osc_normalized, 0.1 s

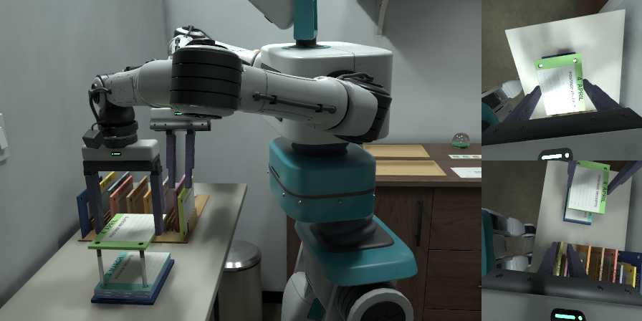R 346 -40 139, 9 33 -94, 97 -26 0, 26. L 448 127 117, -1 0 -100, 96 -26 -1, 104. Base. Camera 360 1019 505, -14 -95 -29, -99 15 -3

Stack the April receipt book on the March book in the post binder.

[-0.005, 0.002, -0.069, 0.000, 0.000, 0.000, 0.60, 0.001, 0.000, -0.039, 0.000, 0.000, 0.000, -0.57, 0.000, 0.000, 0.000]
